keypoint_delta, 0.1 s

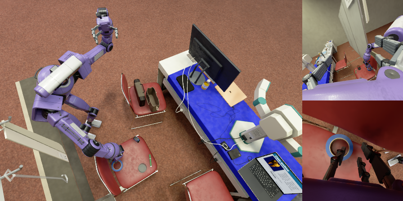R -206 1687 198, -26 94 -22, -64 0 77, 45. L -227 811 862, 21 7 -97, -97 12 -20, 128. Camera 2215, 8 89 45, 100 -9 0

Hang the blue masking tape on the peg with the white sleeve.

R501515499 L500500500
